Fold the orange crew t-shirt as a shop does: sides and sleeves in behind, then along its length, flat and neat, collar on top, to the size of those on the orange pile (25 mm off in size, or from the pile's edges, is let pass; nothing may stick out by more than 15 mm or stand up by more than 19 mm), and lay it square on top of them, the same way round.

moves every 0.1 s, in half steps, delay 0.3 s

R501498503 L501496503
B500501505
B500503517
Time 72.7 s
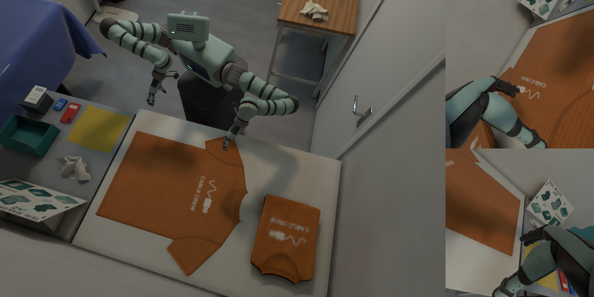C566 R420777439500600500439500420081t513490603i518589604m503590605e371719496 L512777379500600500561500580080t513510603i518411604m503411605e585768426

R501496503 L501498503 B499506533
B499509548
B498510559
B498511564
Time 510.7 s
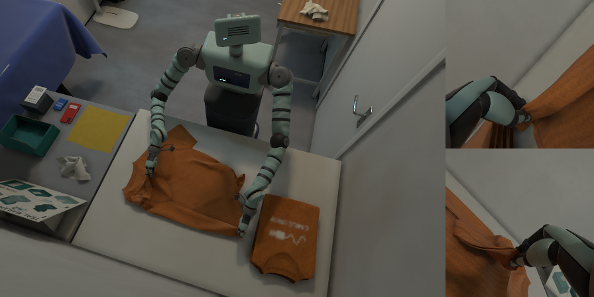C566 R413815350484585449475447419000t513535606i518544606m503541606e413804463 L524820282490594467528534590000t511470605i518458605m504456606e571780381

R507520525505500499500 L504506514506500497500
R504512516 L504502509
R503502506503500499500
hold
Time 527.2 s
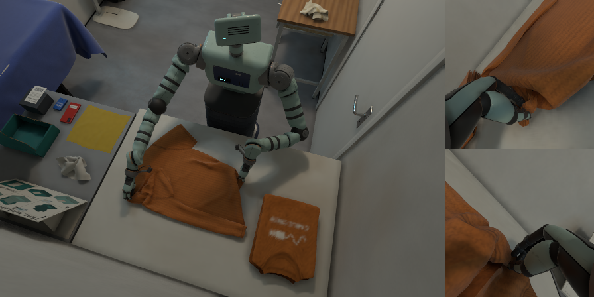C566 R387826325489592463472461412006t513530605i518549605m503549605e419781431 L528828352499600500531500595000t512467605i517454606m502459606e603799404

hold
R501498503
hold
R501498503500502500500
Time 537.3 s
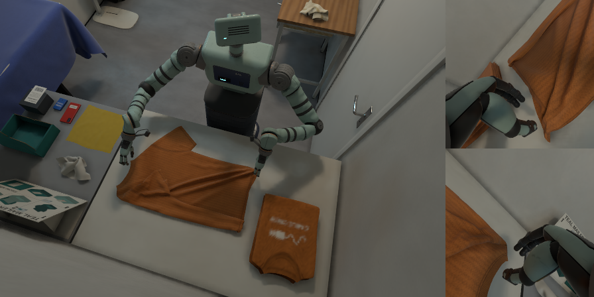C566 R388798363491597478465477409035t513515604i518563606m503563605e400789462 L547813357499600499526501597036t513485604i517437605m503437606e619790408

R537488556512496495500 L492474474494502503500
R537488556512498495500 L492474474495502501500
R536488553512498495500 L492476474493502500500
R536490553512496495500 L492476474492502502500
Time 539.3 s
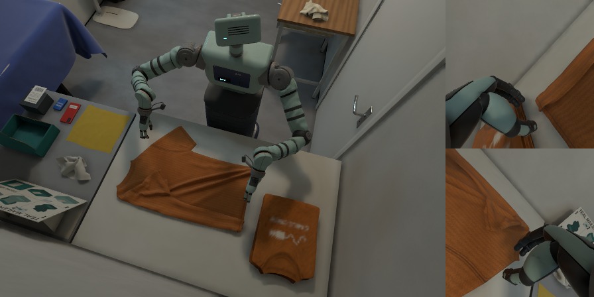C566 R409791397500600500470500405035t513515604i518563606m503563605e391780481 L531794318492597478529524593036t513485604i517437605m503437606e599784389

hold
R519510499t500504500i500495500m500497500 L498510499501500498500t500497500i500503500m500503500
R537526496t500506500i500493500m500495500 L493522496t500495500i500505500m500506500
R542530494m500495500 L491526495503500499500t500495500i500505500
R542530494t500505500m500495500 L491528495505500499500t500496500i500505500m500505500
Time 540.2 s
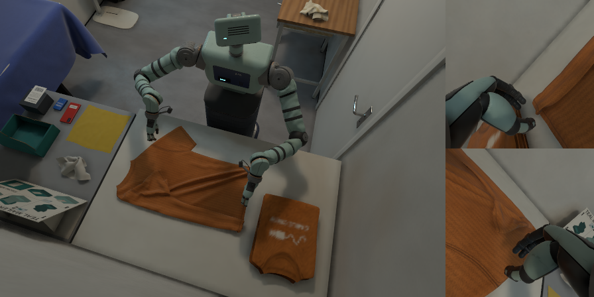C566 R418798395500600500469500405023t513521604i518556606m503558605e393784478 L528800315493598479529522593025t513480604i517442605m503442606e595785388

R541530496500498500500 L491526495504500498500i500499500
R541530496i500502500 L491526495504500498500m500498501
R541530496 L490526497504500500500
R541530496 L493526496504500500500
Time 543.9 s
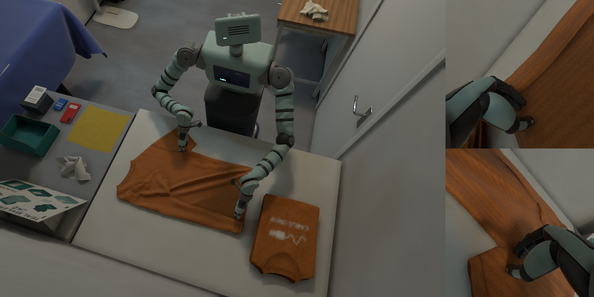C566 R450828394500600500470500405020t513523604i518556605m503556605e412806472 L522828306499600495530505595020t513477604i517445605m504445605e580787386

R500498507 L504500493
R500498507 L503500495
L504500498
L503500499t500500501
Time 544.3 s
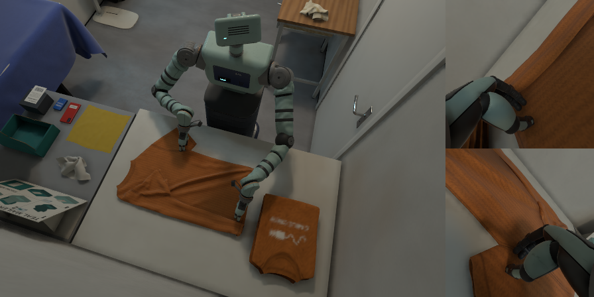C566 R451828395500600500470500404020t513523604i518556605m503556605e412806473 L523828304499600495530505595020t512477604i517445605m504445605e579786385

hold
hold
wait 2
R499500502
R499502502 Lt500500499
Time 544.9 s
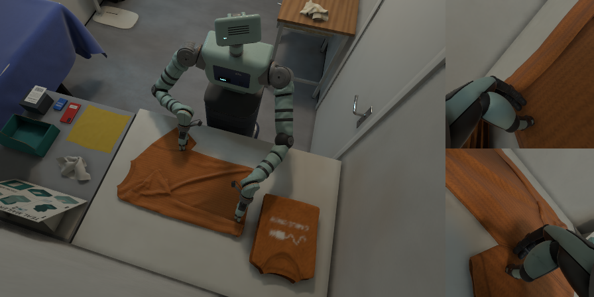C566 R451828396500600500470500405020t513523604i518556605m503556605e412806474 L523828303499600495530505595019t513477605i517445605m504445605e578786385

R502504501
hold
hold
R501502503
R500500504t500499500
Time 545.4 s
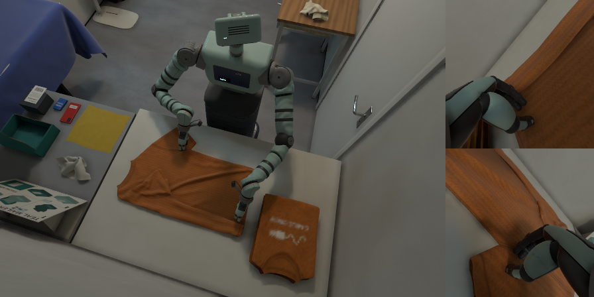C566 R450829396500600500470500405020t513523604i518555605m503556605e412806474 L523828304499600495530505595019t513477604i517445605m504445605e578786385

R500502507m500499500
R499502509
R499502509
R499502509
R499502509
R499502509t499498501i500500501 Lm500499500
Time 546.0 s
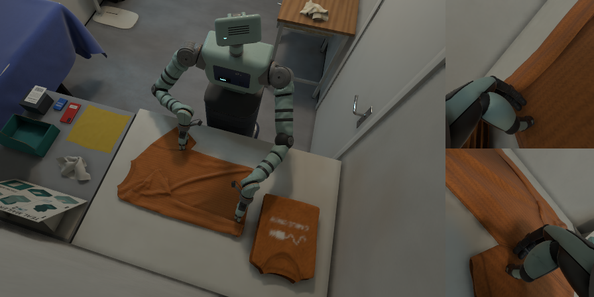C566 R450829397500600500470500405019t513524604i518556605m503556605e412806475 L523828303499600495530505595020t513477604i517445605m504445605e578786385

R499502509 Lt500499501
R499502509
R499502509
R499502509t500498500i501500500
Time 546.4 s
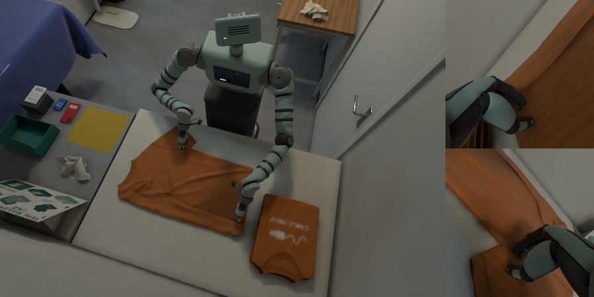C566 R450829398500600500470500405019t513524604i518556605m503555605e411806476 L523828303499600495530505595020t513477604i517445605m504445605e578786385

R499502509
Rm501500500
Ri500500499
Lt500500499
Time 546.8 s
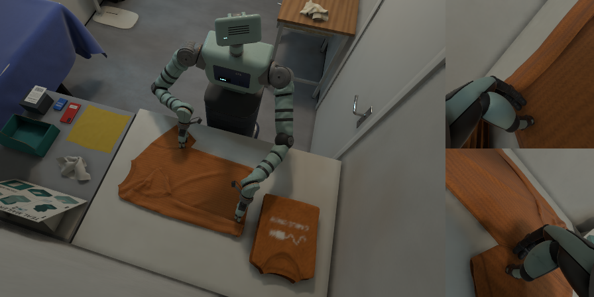C566 R450828400500600499470500405020t512523605i518556606m503555605e411806478 L523828303499600495530505595019t513477605i517445605m504444605e578786385

hold
Ri499500500m499501501
hold
Ri499499500
hold
R499498502t500494500i500503500m500505500 L501496503t500505500i500496500m500496500
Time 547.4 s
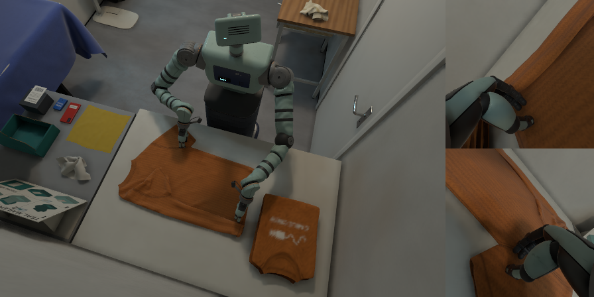C566 R450828400500600500470500405020t513523604i518556605m504555605e411806478 L523828303499600495530505595020t513477604i517445605m504444605e578786385

R497480501t500487500i500510500m500512500 L501480505t500512500i500490500m500491500
R495462501t500485500i500513500m500514500 L504462509t500514500m500491500
R495452501t500492500i500508500m500508500 L503454511499500502500t500508500
R492454502502502501500t500499500i500502500m500501500 L504456516t500502500
R483464506t500503500 L511464534502500501500
R472472509500500500500 L517472551504500500500t500498500
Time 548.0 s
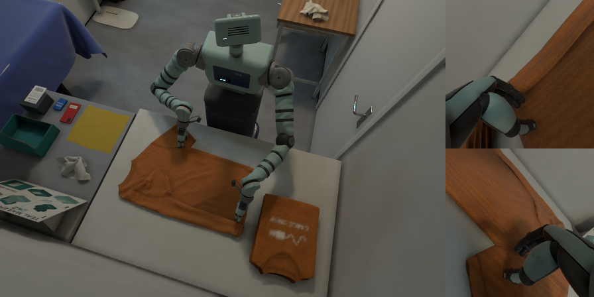C566 R449825400500600500470500404039t512513605i517564605m503565606e411805477 L523824304499600495530505595036t513486604i517437605m504437605e580785385

R466474511 L519476559
R466474511 L518476561504500498500
R468476512 L520476562
R468476512 L518476561504500500500
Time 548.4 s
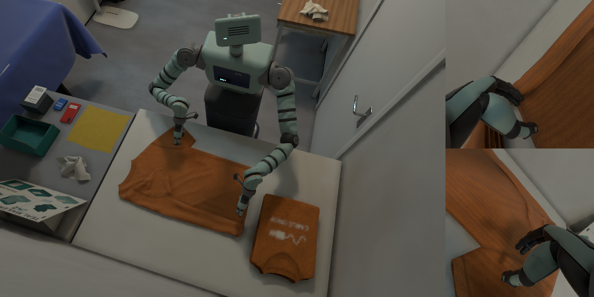C566 R445817401500600500470500405041t513512605i517566605m503566606e408803476 L525817311498600496530505595040t513488604i517435605m504434605e586786386

R466476511 L519476559504500500500
R466476511 L519476559505500499500
R468476512 L518476561
R471478511 L518478554504500498500
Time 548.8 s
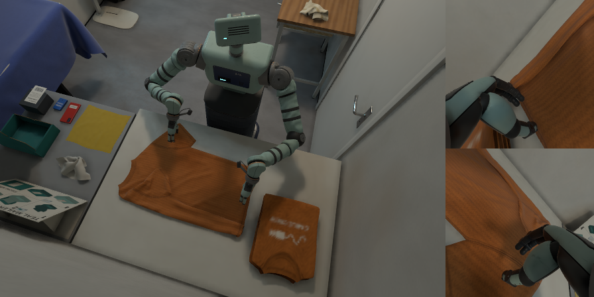C566 R437812403500600500470500405040t513513605i517566605m503566606e403798479 L529812324499600497530503595039t513487604i517435605m504434605e595789390

R483486506 L511486534
hold
hold
hold
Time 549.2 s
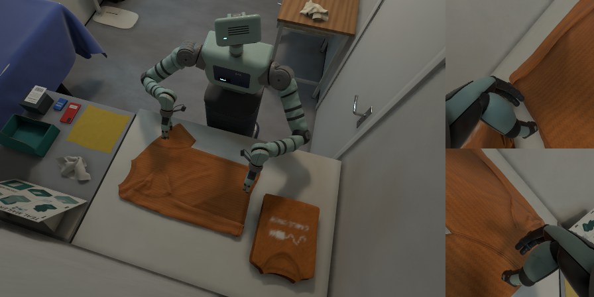C566 R430807405500600500470500405040t513513605i517566605m503566606e398793484 L533807337500600499530501595039t513487604i517435605m504434605e601789394

R501496503
hold
B495501500
B482503500
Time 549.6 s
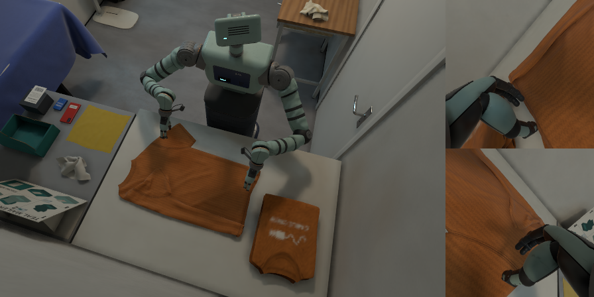C566 R430807405500600500470500405040t513513605i517566605m503566606e398793484 L534807338500600500530500595039t513487604i517435605m504434605e602789394

B468506499
B458508499
B456509499
B462507499
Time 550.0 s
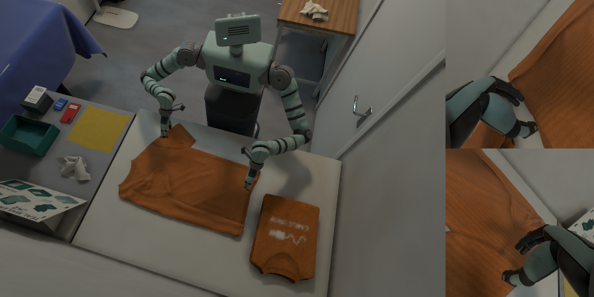C566 R430807407500600501470501405040t513513605i517566605m503566606e400793487 L534807340500600500530499595039t513487604i517435605m504434605e604789397

B476504499
hold
hold
hold
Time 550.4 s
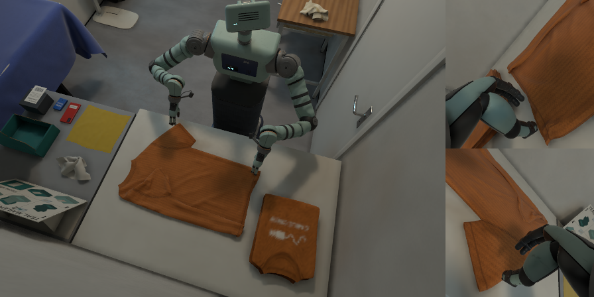C566 R441805427500600500470499405040t513513605i517566605m503566606e408793504 L544805359500600499530501595039t513487604i517435605m504434605e612789413

hold
hold
hold
hold
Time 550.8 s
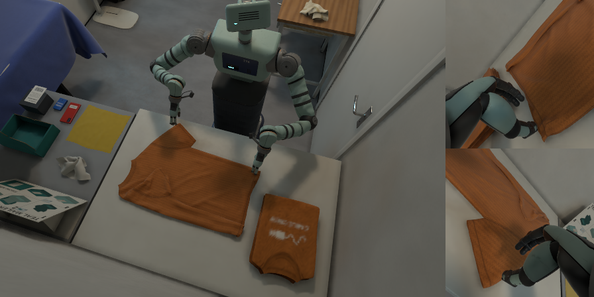C566 R440807426500600501469501405040t513513605i517566605m503566606e409793505 L544807358500600500530500595039t513487604i517435605m504434605e613789414

hold
hold
hold
R500514504t500504500i500496500m500496500 L505514503t500496500i500504500m500504500
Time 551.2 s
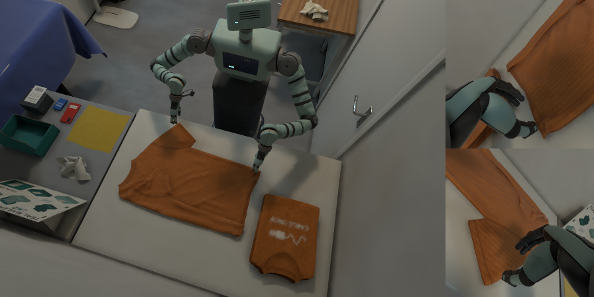C566 R441806427500600500469500405040t513513605i517566605m503566606e409793506 L545806359500600500530500595039t513487604i517435605m504434605e613789414

R496534502i500497500m500498500 L508534502t500493500m500502500
R496540502t500501500i500498500m500498500 L508540502t500499500i500501500m500502500
R496540500t500503500i500498500m500498500 L508540502t500495500i500503500m500502500
R496542500t501510498i500493499m500495499 L508542502t501487497i500509498m500506498
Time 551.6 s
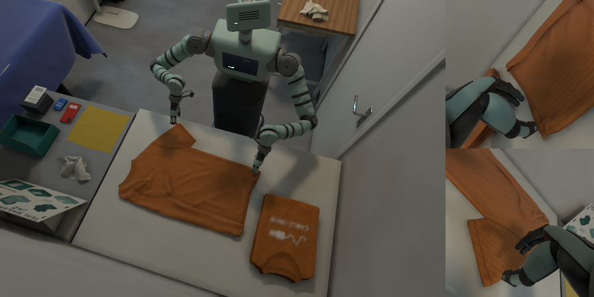C566 R440808427500600500469500405039t513514605i517565605m503565606e410794506 L545808359500600500530500595038t513486604i517435605m504435605e613790415

R496540502t500503500i500498500m500498500 L506540501t500497500i500502500m500501500
R498532503t500499500i500501500 L505532503t500504501i500498501
R499526502 L503524502i500495501
R502522501m500501500 L501524503
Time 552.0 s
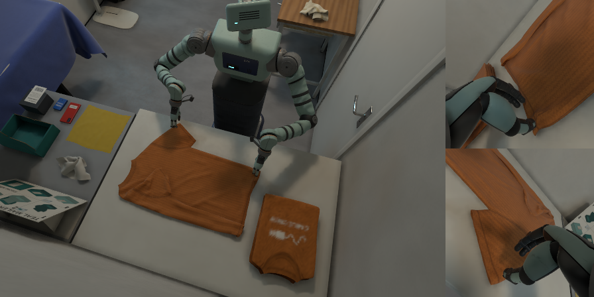C566 R439818427500600501469501405031t513518604i517561605m503562605e413798511 L546818359500600500530500595027t513479604i517440605m504439605e615794419

R502520501 L499522502t500502500
R501512503 L499510502
L502500501
hold
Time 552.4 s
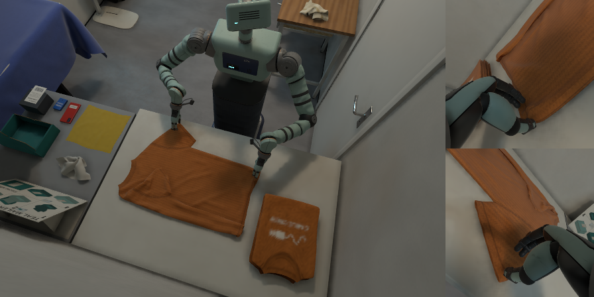C566 R439825427500600501469500405031t513518604i517562605m503561605e416800514 L547825359500600500530500595031t513482605i517439605m504438605e615796421

hold
L501498503
R500500500 L501500503
R500502500 L499502502
R501502503 L500504500
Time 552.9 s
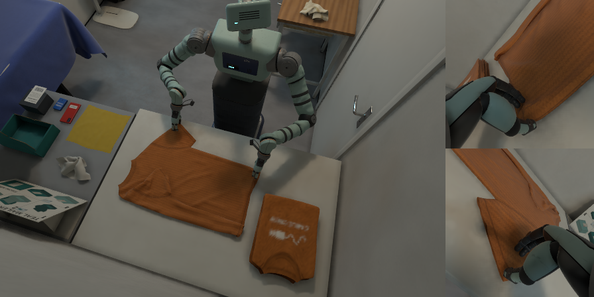C566 R439827427500600500469500405032t513517604i517562605m503562605e416801515 L547827359500600500530500595032t513483605i517438605m504438605e615797422

R501502503 L502504501
R502502501 L501504503
R502502501 L501502503
R501502503 L502504501
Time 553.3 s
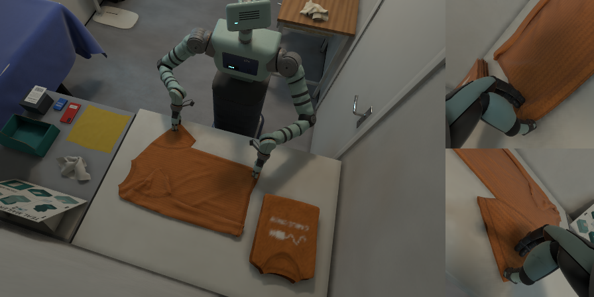C566 R439828427500600500469500405032t513517604i517562605m503562605e416801515 L546828359500600500530500595032t513483605i517438605m504438605e615797422

R501502503 L502506501
Rt500499500
R500502500i500499500
hold
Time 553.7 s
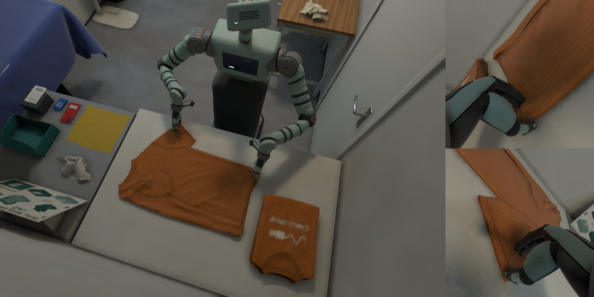C566 R439828427500600500469500405032t513518604i517562605m503562605e417801516 L546828359500600499530501595032t513483605i517438605m504438605e615797423

L501504503
Li501500501
Rt500499501i501500501 Lm500500501
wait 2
Rt500502500i500496500m500498500 Lt500497500i500504500m500502501
R501504498t500506499i500493499m500495500 L500504500t500495500i500506500m500505500
R499502497i500493499 L499504497t500495500i500507500m500505500
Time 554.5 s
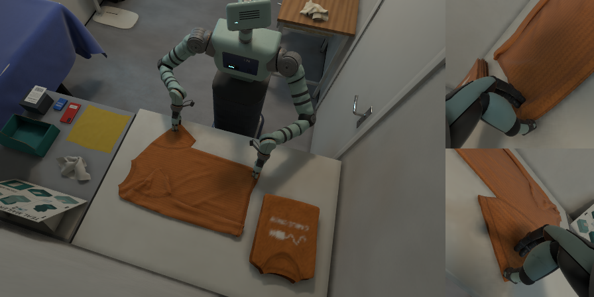C566 R439828427500600500469500405031t513517605i518561606m503561605e417801516 L547828359500600499530501595031t513483605i518439606m504439605e615797423

R498502496t500505500i500493500m500495500 L499504497t500495500i500507500m500506500
R499500495t500504500m500495500 L499502497t500496500i500507500m500505500
R500500496i500495500m500496500 L499502497t500496500i500507499m500505500
R499502497t500504500i500494500m500496500 L499504497t500496500i500508499m500505500
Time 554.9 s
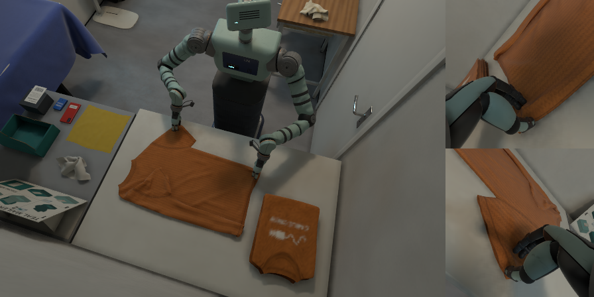C566 R438828426500600500469500405022t513521604i518555605m503557605e417802515 L546828358500600499530501595022t513479605i518443606m504443605e614797422

R498502496t500504500i500494500m500496500 L499504497t500495500i500507500m500505500
R499502495t500505500i500494500m500496500 L499502497t500495500m500505500
R500500496t500505500i500493499m500496500 L499502497t500495500i500506500m500505500
R500502496t500505500i500493499m500496500 L498504496t500495500i500507499m500505500
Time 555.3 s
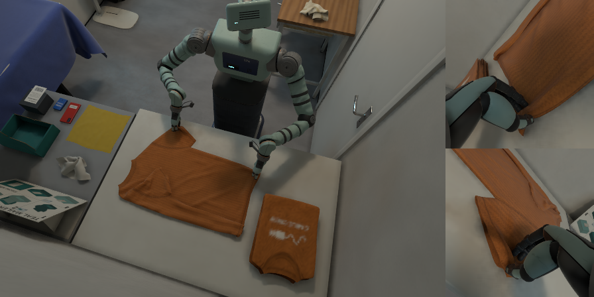C566 R438828425500600500469500405014t513524604i518550606m504552605e417802514 L546828357500600499530501595011t513474605i518451605m504450605e614797422

R499502495t500505500i500494499m500496500 L498504496t500494499i500507498m500505500
R498502496t500506500i500495499m500496501 L499502497t500492499m500505500
Rt500507499m500495500 Lt500497499m500505500
Rt500502499m500495500 L500504500i499501500m500505500
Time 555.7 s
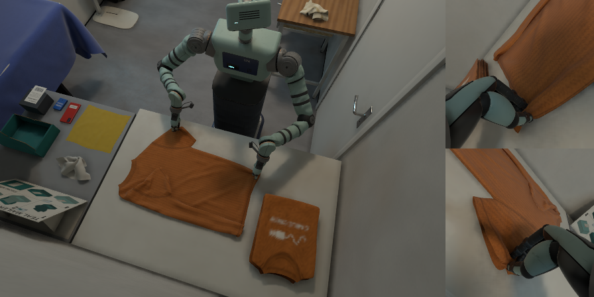C566 R438828424500600500470500405004t513528605i518543606m504547605e417802513 L546828356500600499530501595002t513472605i518457606m504455605e613797421

R500500500i499497499m500494500 Lt500490497i498504498m500502498
Rt500507498i499495498m500499499 Lt501481494i498510496m500503497
Rt501516495i498490496m500497497 Lt503473489i498514493m500505496
Rt502524491i497486493m500496496 L502502501t503472489i498514493m500507497
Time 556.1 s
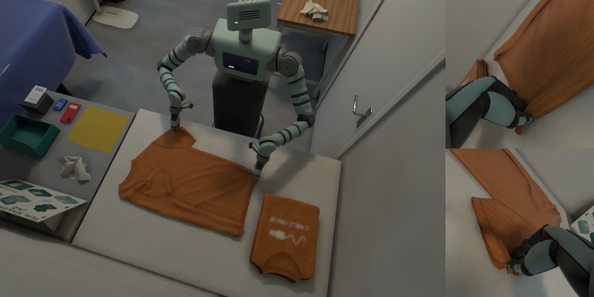C566 R437828424500600501469501405000t513529605i519541605m503542606e417802512 L545828355500600500530500595001t513473606i518458606m504459606e612797421

R500500500t503525490i497484492m501495497
hold
R500500500
Rm500494497
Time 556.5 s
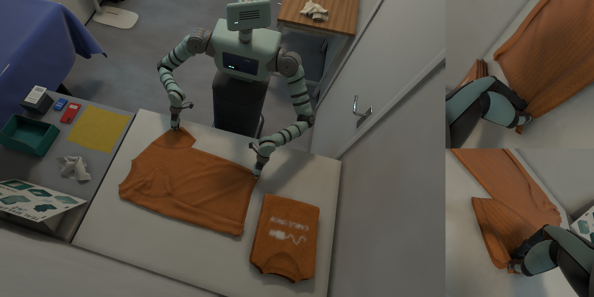C566 R437828424500600500469500405000t512532605i519540605m503541604e417802512 L546828355500600500530500595000t513471605i518459605m502458605e612797421

R500502500
L499500502
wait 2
R498488492498498499500 L500496500
R494476483 L499492497
R492470477499496502500 L499490497
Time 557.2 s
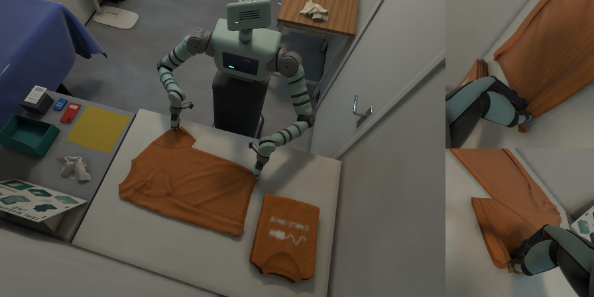C566 R437828423500600500469500405000t512532605i518540605m504541605e417802512 L545828355500600500530500595000t513470605i519458605m502459605e612797420

R493468480499496502500 L499486497
R494466483 L499484497
R493466480498498499500 L498486499
R492468477497496501500 L499488497502498501500
